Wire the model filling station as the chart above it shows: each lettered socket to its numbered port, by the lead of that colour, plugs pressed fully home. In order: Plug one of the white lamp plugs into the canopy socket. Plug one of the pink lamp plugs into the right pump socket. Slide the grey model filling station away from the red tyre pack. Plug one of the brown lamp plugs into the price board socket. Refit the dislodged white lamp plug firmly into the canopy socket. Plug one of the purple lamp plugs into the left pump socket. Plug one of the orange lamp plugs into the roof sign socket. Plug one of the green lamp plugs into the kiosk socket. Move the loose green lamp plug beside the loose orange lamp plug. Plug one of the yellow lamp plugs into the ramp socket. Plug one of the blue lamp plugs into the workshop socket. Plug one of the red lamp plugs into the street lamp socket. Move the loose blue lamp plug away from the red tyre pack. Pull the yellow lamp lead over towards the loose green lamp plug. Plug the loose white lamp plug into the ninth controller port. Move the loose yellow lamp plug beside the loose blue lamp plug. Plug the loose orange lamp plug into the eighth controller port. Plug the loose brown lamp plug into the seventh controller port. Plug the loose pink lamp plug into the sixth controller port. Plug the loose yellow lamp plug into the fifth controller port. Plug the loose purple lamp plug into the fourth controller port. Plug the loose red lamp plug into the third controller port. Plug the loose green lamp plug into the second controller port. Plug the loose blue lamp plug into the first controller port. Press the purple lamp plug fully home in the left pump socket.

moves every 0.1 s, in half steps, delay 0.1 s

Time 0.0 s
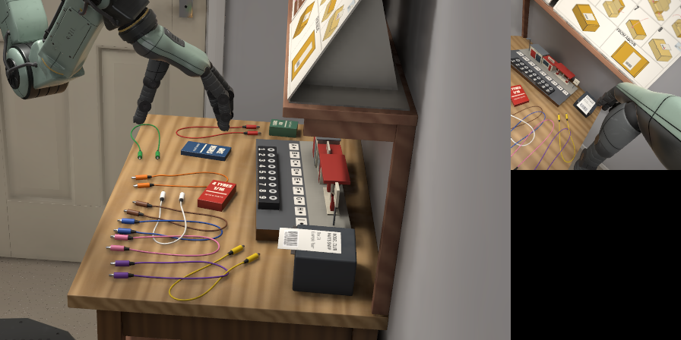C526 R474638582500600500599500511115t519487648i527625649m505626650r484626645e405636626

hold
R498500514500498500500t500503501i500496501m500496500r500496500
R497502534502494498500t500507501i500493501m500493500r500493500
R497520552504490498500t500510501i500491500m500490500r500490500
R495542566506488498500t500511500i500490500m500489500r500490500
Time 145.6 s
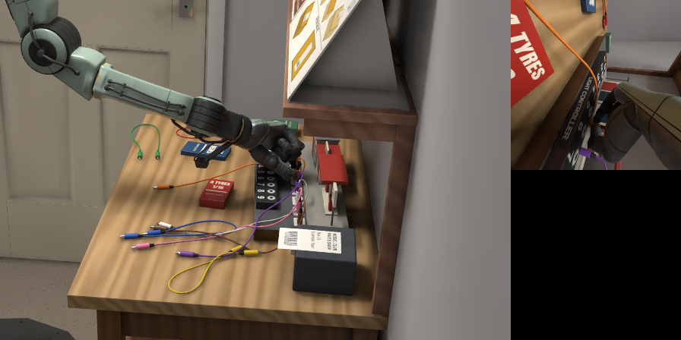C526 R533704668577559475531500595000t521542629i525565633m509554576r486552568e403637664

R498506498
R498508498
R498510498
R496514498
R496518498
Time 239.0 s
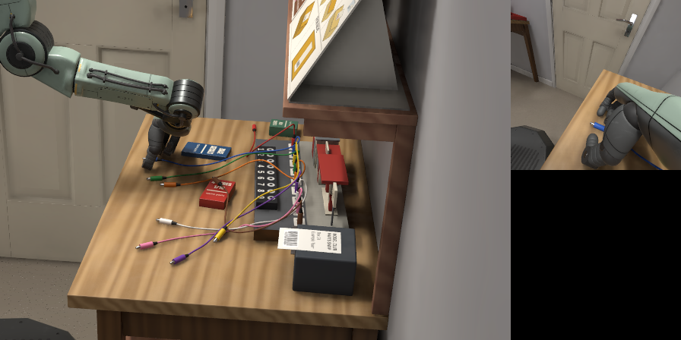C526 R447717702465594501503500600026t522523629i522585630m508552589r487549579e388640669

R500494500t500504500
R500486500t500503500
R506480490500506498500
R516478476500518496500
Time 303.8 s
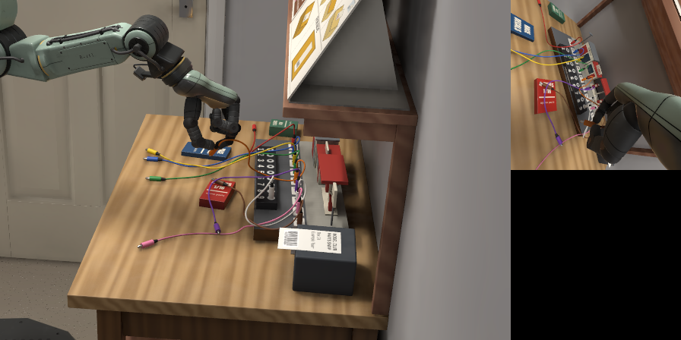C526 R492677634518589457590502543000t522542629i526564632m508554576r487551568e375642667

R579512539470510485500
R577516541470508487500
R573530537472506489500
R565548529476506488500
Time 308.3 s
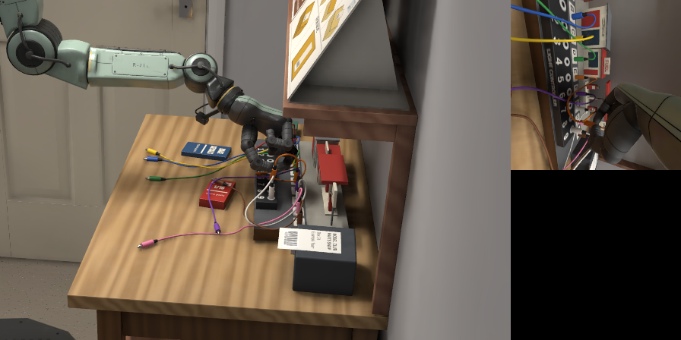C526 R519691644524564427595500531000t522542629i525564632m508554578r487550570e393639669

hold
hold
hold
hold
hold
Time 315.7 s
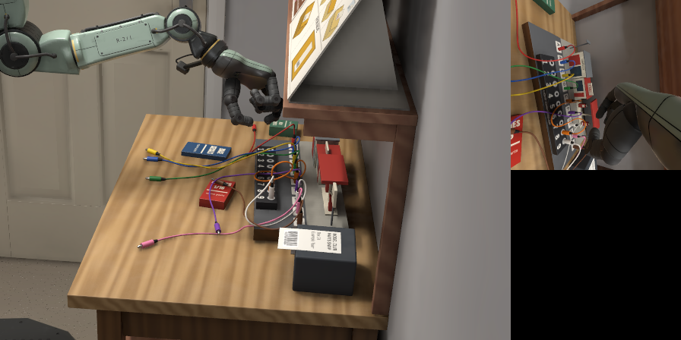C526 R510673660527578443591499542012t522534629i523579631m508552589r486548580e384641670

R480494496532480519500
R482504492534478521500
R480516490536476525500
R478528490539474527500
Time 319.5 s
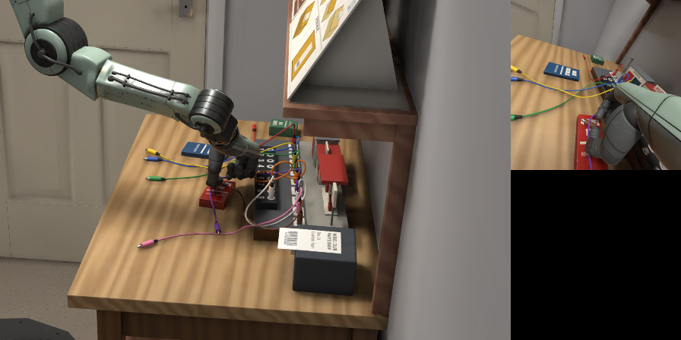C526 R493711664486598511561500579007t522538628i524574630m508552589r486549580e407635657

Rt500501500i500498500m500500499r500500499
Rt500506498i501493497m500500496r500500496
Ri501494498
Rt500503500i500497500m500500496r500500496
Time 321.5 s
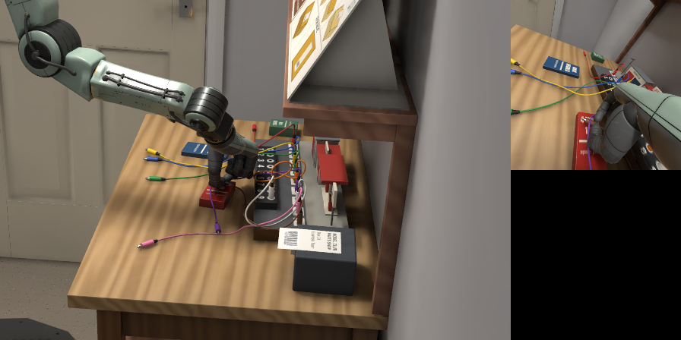C526 R493711664494600505561500579000t522543628i525568630m508554577r486551569e403636658

R502482500465506459500
R504480498459510451500
R506478498457514451500r500501500
R506478498459516455500
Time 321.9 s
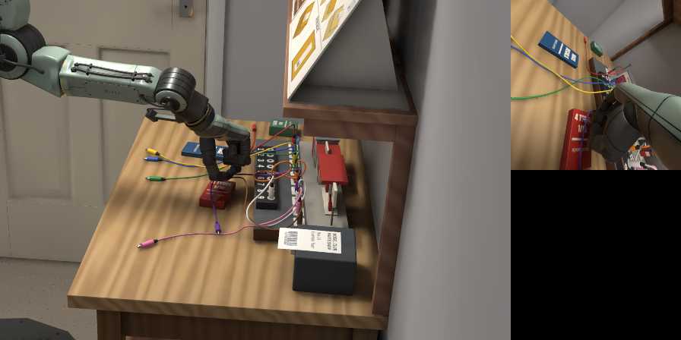C526 R496706662529592473567501574000t522543628i525567631m508554577r486551567e379642667

R508476496465516463500
R510476494473518472500
R514476492478518478500
R516476490480518482500
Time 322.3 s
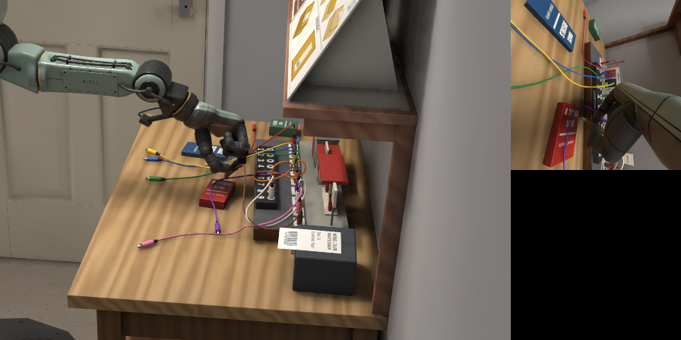C526 R498700660542577452575500566000t523543628i524568631m508554576r486552568e369642669

R518474488484520486500
R520472486486522490500
R530470483486526492500
R542468481486528492500
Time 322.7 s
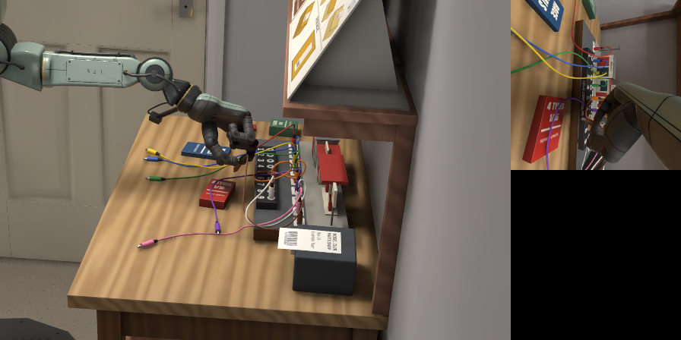C526 R503693655538566435586500550000t523543628i524568631m508554576r486552568e372642668

R550470481486530494500
R566476483484526494500
R578486489482522494500
R556510489488512496500
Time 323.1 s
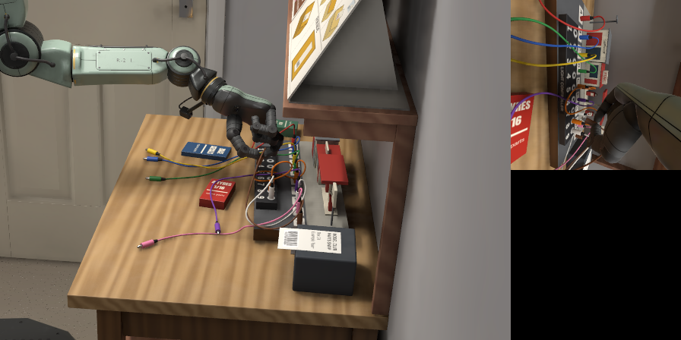C526 R514688651528557423594500534000t523543628i524568631m508554576r486552568e384641670

R526528488496504498500
R506524490
R500510496
R498504498
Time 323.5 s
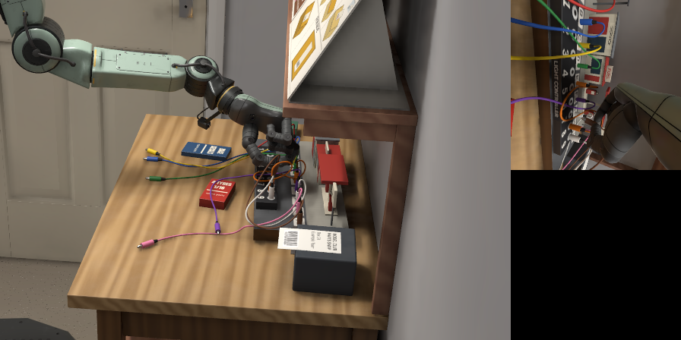C526 R520691649526554420595500530000t523543628i524568631m508554576r486552568e394639672

hold
hold
hold
R482504502
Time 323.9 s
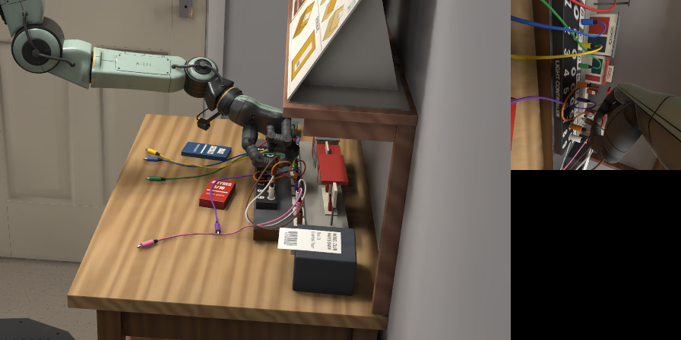C526 R520692649526554420595500530000t523543628i524568631m508554576r486552568e394639672

R464508507
R464516507
R474520504
R486520502498500500500
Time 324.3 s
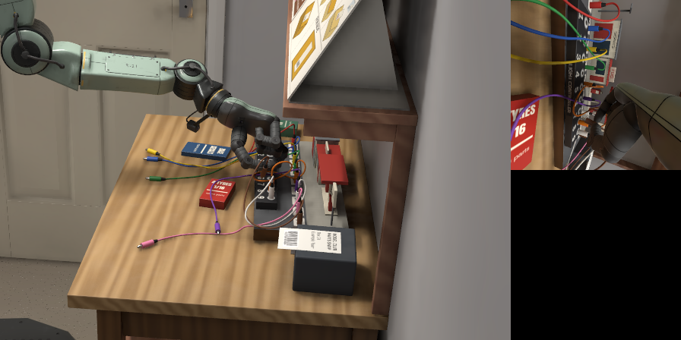C526 R513695650526554420595500530000t523543628i524568631m508554576r486552568e388640671

R498514504
R502508512
R502502520
R502500526
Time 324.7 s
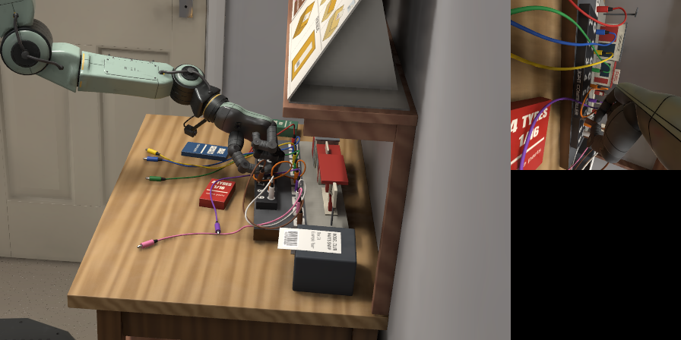C526 R513697653526553419595500531000t523543628i524568631m508554576r486552568e388640672

R505498528
R506490518
R508480500
R518476484
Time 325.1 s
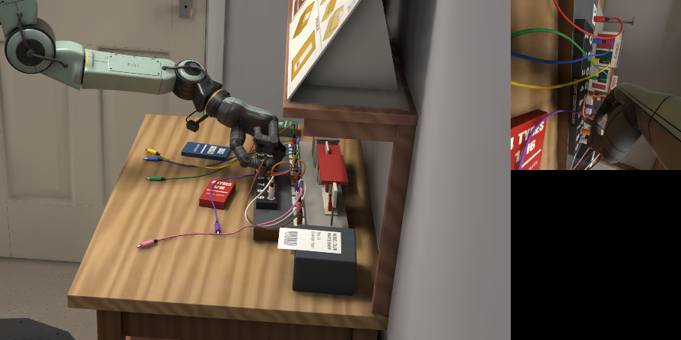C526 R514695656526553419595500531000t523543628i524568631m508554576r486552568e390640673

R525476472
R523486470
R518498476
R510500486
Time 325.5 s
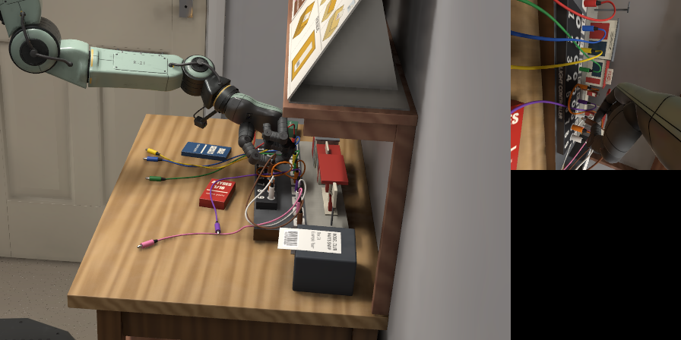C526 R519692651526553419595500530000t523543628i524568631m508554576r486552568e393639672

hold
R498500500
hold
hold
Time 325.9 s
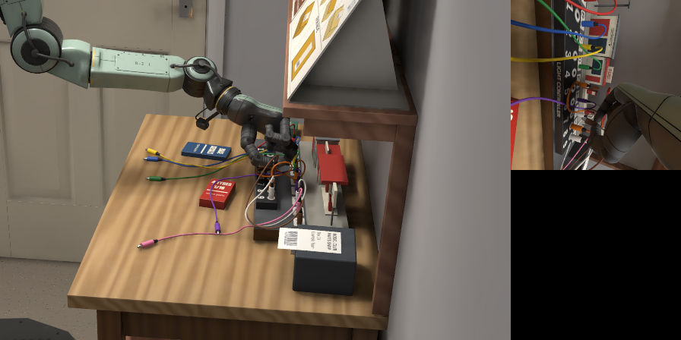C526 R519692650526553419595500531000t523543628i524568631m508554576r486552568e394639672

hold
R500516500
R502530500
R502526500t500506498i501494497m500501499
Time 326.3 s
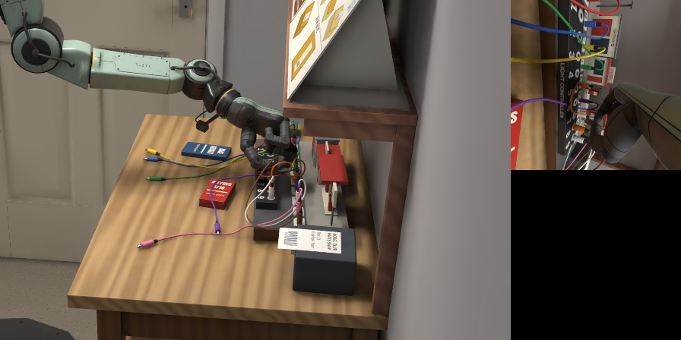C526 R519694650526553419595500530000t523543628i524568631m508554576r486552568e394639672

R500516502
R498510502
R500504502
R498502502
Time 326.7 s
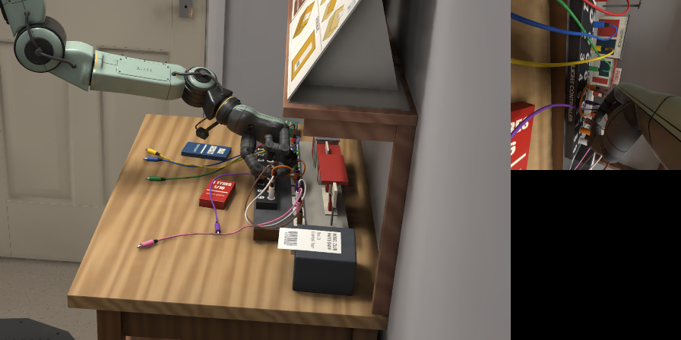C526 R520698650526553419595500530000t522544629i524568631m508555576r486552568e395639672

R498502504
R496502508
R496500510
R494500512
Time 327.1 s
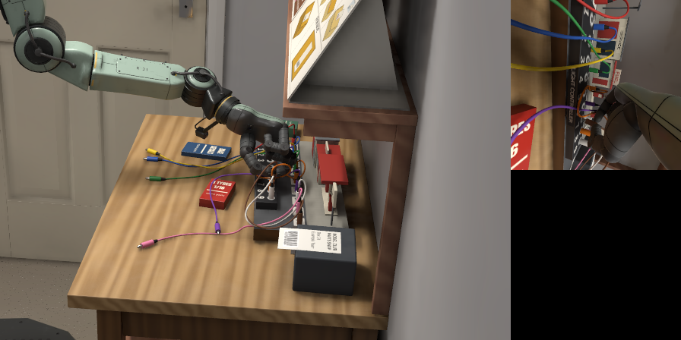C526 R519698652526553419595500531000t521544629i524568631m508555576r486552568e395639672

R494500512
R496502508
hold
hold
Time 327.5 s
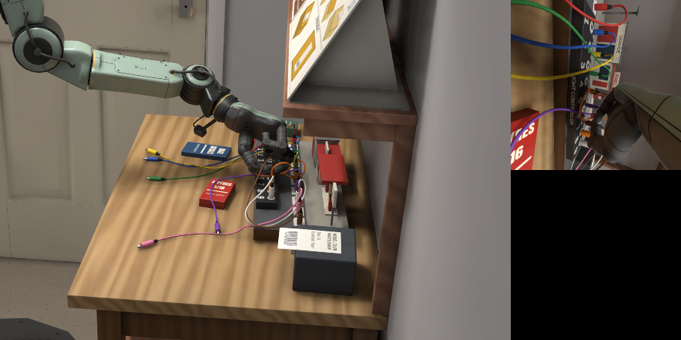C526 R518698653526553419595500531000t521544629i524568631m508555576r486552568e394639673

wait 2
R500500500
hold
Rt502509496i502491496m500499501r500499501
R498502500t503515492i503485492m500499502
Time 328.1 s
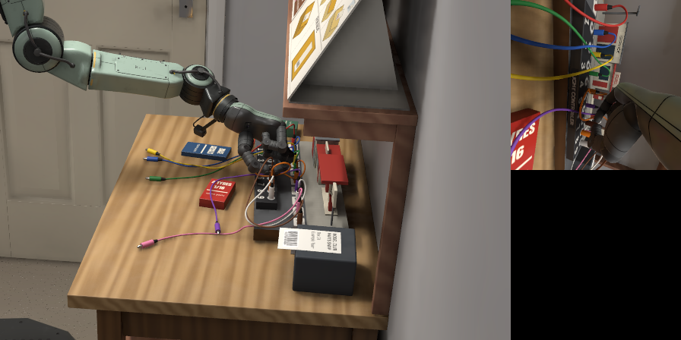C526 R518698653526553419595500531000t521544629i524567631m508555576r486552568e394639673

Rt504521487i504480487
R498504500t503522487m501500500
R498506500i504480486m500500499r500500499
R498508500
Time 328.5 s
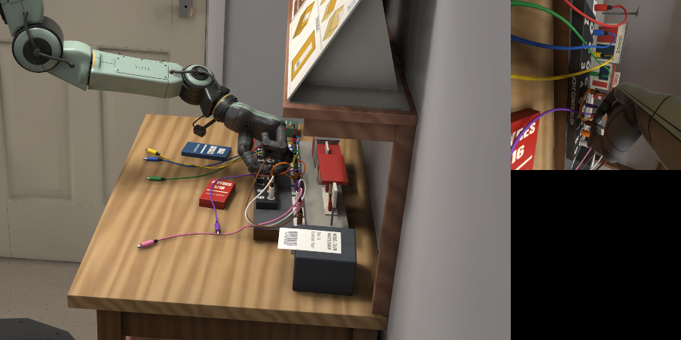C526 R518698653526553419595500531000t522544629i525567631m508554577r486551569e394639673

R496508498i504479486r500501499
R496508498
hold
hold
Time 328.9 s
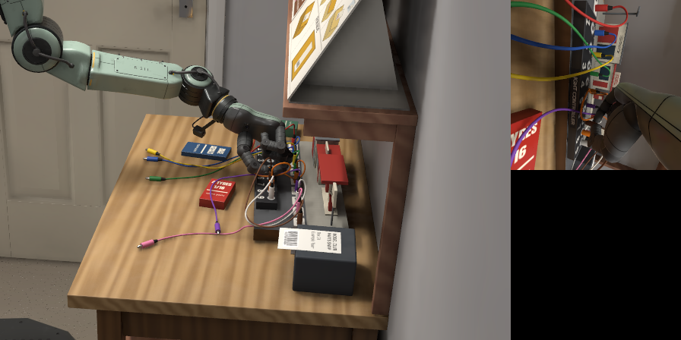C526 R518698653526553419595500531000t522544629i525567631m508554576r486552567e394639673

hold
R498508498
R498510500
R496512498
R496516498
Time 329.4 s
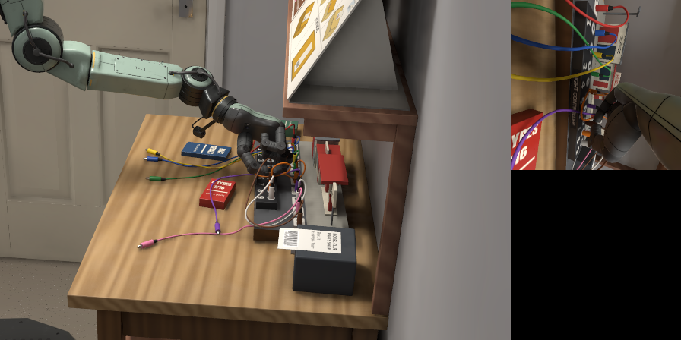C526 R518698654526553419595499531000t522544629i525567631m508554576r486552567e394639673

R496518498
R496520498
R494520496
hold
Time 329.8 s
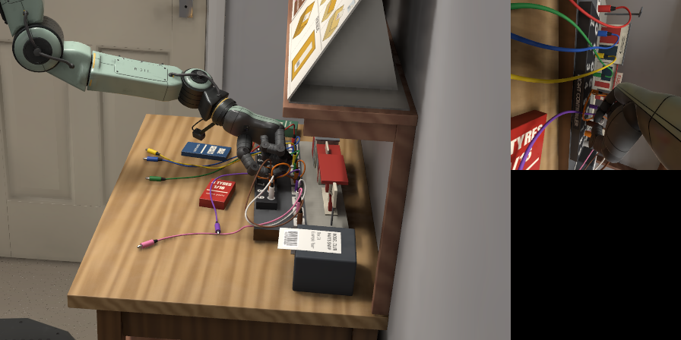C526 R518700654526553420595499531000t520544629i525568632m508554576r486552567e394639673

hold
hold
hold
hold
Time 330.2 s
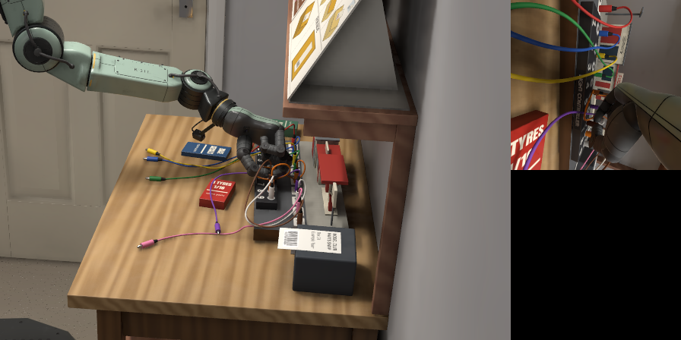C526 R518700654526553420595499531000t520544629i525568632m508554576r486552567e394639673

hold
hold
R496512498
R498506498t505518489i504482488m500500501r500499501
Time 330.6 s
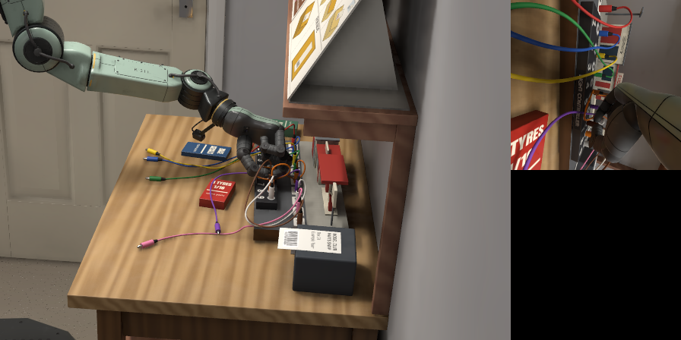C526 R518700654526553420595499531000t520544629i525568632m508554576r486552567e394639673

R500502500500500500500t504504496i501497495m500499506r500498505
Rt503490500i499512498m500499511r500497509
R500500500t503485500i498517499m500499508r500500508
R498492504t501483501i498517501r500499507
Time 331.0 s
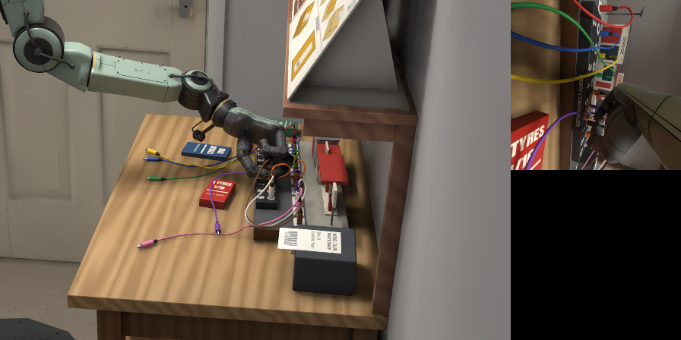C526 R518700653526553420595499531009t522537628i524577630m508552586r487549576e394639673

R496486512t500491501i499508501m500500504r500499504
R494482518t500497500
R492478522
R491470528
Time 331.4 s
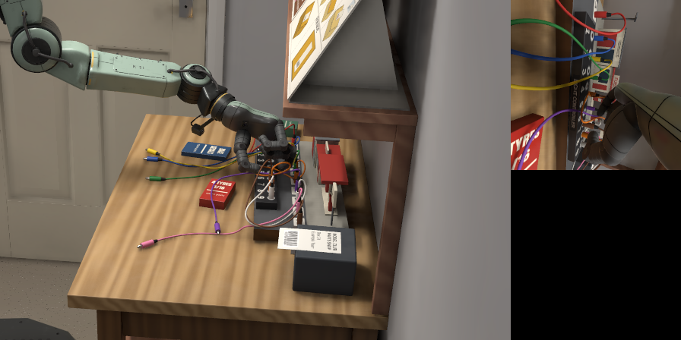C526 R517697657526553420595499531022t523528629i523585630m508552589r487548579e393639673

R489464536
R489458542
R485458538502498500500
R474468512508490504500
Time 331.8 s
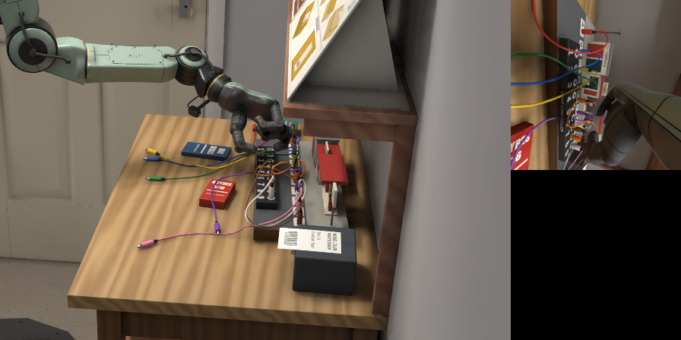C526 R514689665527553420595499531022t523528629i523585631m508552590r487548579e390640674

R464482485516480508500
R465490471518476510500
R471496471516478510500
R475500472514480508500
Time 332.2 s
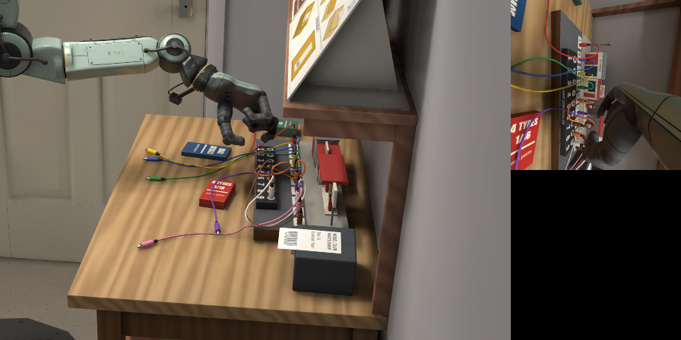C526 R507685662534564431589500545022t523528629i523585631m508552590r487548579e379641670

R478502474514480508500
R478502474514480510500
R477504472514482512500
R477506468512480512500
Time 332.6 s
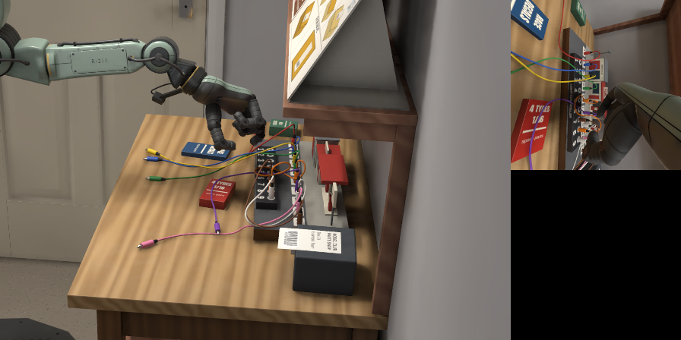C526 R502686657539574446580501560022t523528629i523585631m508552590r487548579e371642668

R477506468512478514500
R475506466514476516500
R471508461516472520500
R467512453516466526500
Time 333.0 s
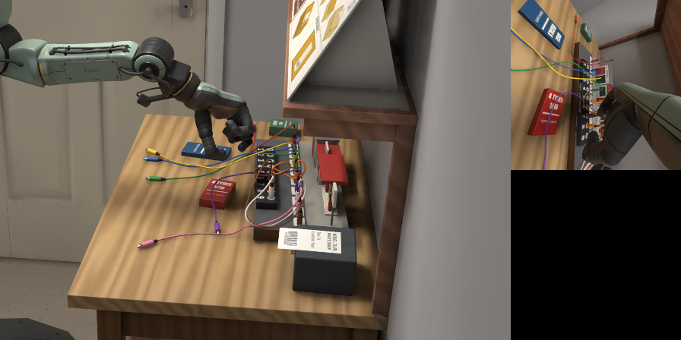C526 R497688651540582460569502572022t523528629i523585631m508552590r487548579e372642668

R465512447517462528500
R463516443517460532500
R461520441513458536500
R461520439511458538500
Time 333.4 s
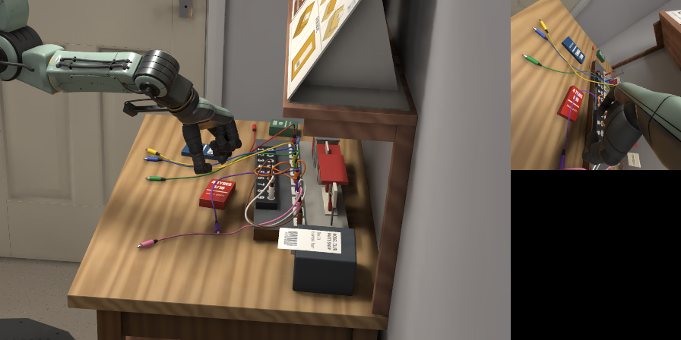C526 R488691640531593481544504590022t523528629i523585631m508552590r487548579e383641662

R461522437507456542500
R459524437503454542500
R461524441501456540500
R461524445497458540500
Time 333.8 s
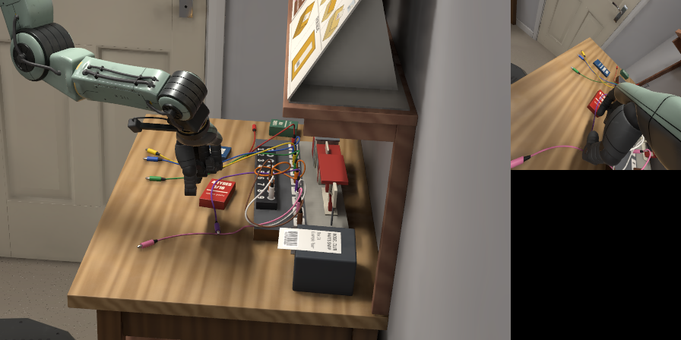C526 R477697625506600493505507600022t523528629i523585631m508552590r487548579e406633646

R461524447495458538500
R463526451491460536500
R465528455489464532500
R469526463490470524500
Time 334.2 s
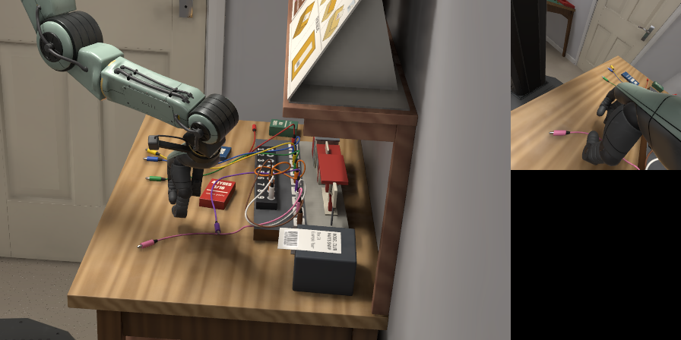C526 R469703615486598488476509597022t523528629i523585631m508552590r487548579e417626639

R475520472492480516500
R486510486494490510500
R494504494
hold
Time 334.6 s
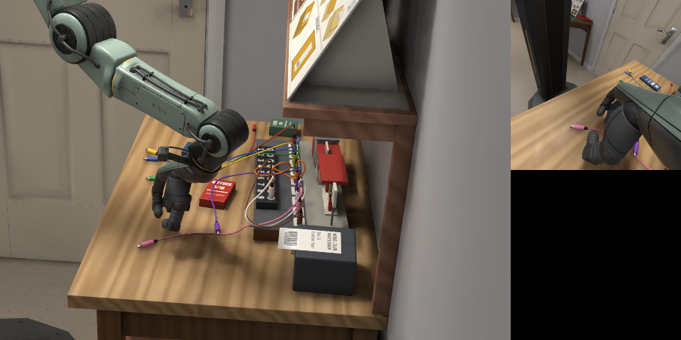C526 R464706609478596482463509592022t523528629i523585631m508552590r487548579e424621636

hold
R490514496498502500500t500501500i500499500
R480528492t499504500i500496500
R478532490498502500500t499505500i500495500
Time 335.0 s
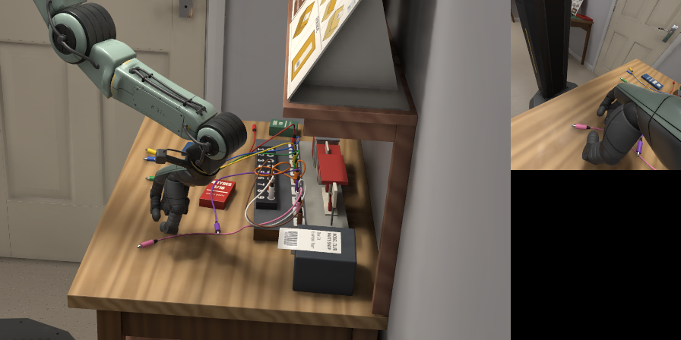C526 R462710608478596481464510593020t522529629i523584631m508552590r487548579e424621635

R480530490t500504500i501495500
R486530494498502500500i501495500
R494528498t500501500i500495500
R500516498t500502500i500495500
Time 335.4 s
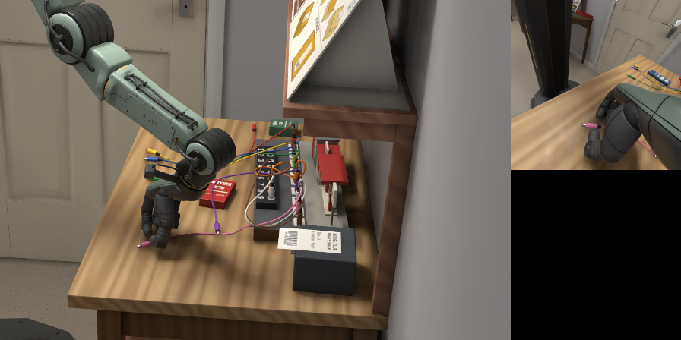C526 R459716607477595480465511593013t522533629i524578631m508552590r487548579e423620634

Rt500503500i500495500
R502500500t500504500i501495500
Rt500504500i501495500
Rt500503500i501495500
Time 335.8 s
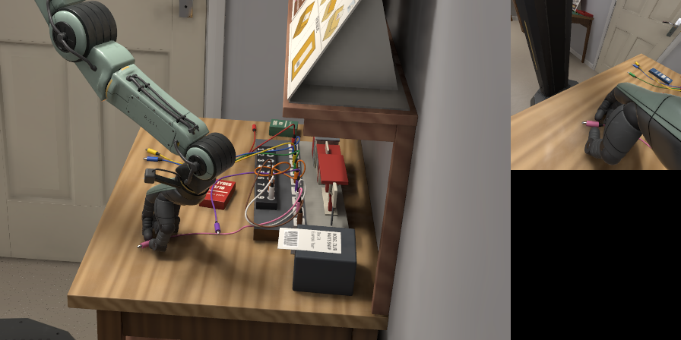C526 R459717607477595480465511593007t522536629i524572631m508552590r487548579e425619633

Rt500503500i500495500
Rt500503500i500495500
Rt500504500i500495500
Rt500505500i501496500
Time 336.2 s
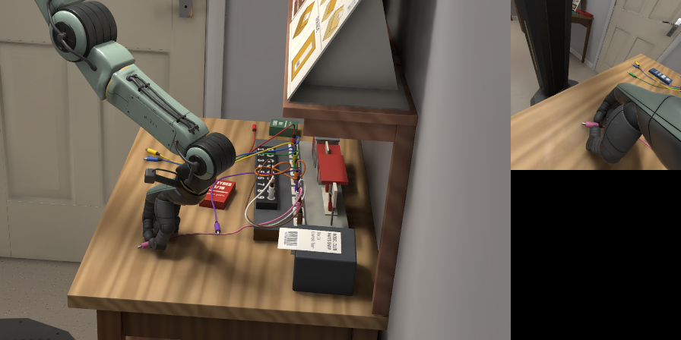C526 R459717607477595480465511593000t522540629i525566631m508552590r487548579e425619633

Rt500501499i500499499
Rt500503497i501497497m500500498r500500498
Rm500499496r500500496
Rt500504498i501495498
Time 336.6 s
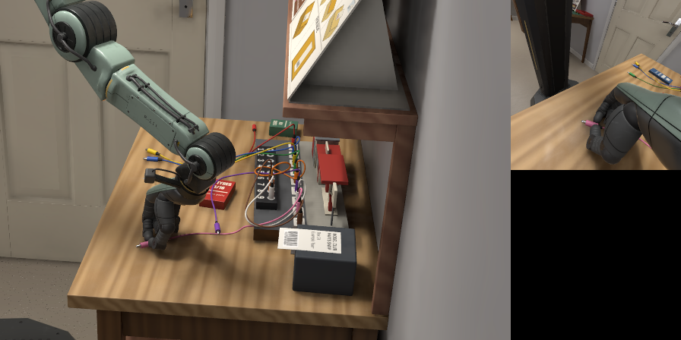C526 R459717607477595480465511593000t522541628i525565631m508552589r487548578e425619633

Rm500500496r500500496
Rt501505499m500500496r500500497
R500496500t501507497i501493496m500500496r500500497
R500490500t501508497i501492496m500500496r500501497
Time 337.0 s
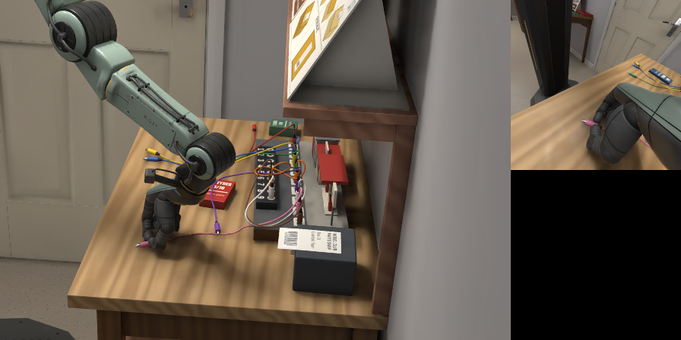C526 R459717607477595480465511593000t523541629i525565631m508552583r487548573e425619633

R500480498502508496500m500500496r500501497
R498472496504516492500m500500496r500501497
R496468494504526486500
R496468492504534480500i502492495m500501498r500501498
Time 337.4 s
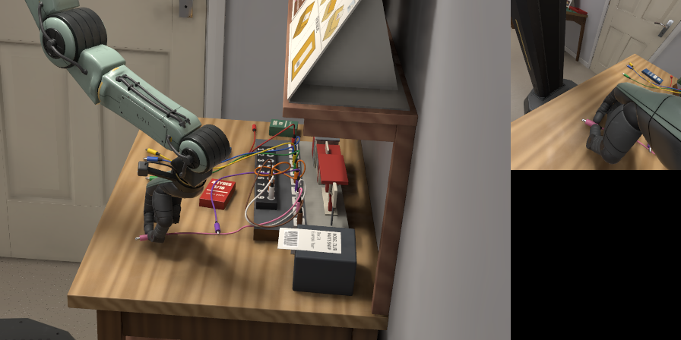C526 R459711606482597484477511597000t523542629i525564632m508552578r487550569e417625635

R496468490504542478500
R498468490502548474500
R498464490501550472500m500502499r500501499
R500460494497550472500
